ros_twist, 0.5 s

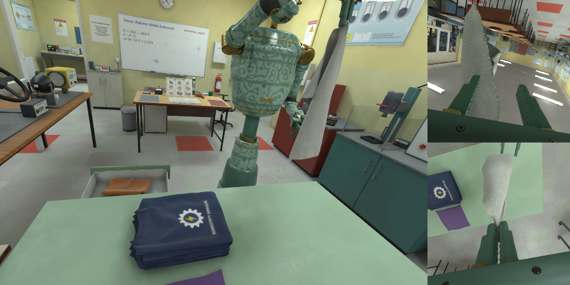R 486 4 1621, 17 0 -99, 0 100 0, 5. L 412 90 1171, 92 -38 -9, 38 93 0, 55. Base. Camera 1132 -633 1459, -86 29 -41, 26 96 13

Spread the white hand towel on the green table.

right_twist: {linear: {x: 0.000, y: 0.000, z: 0.000}, angular: {x: 0.00, y: 0.00, z: 0.00}}
right_gripper: {position: 0.007}
left_twist: {linear: {x: 0.000, y: 0.000, z: 0.000}, angular: {x: 0.00, y: 0.00, z: 0.00}}
left_gripper: {position: 0.055}
cmd_vel: {linear: {x: 0.000, y: 0.000}, angular: {z: 0.000}}
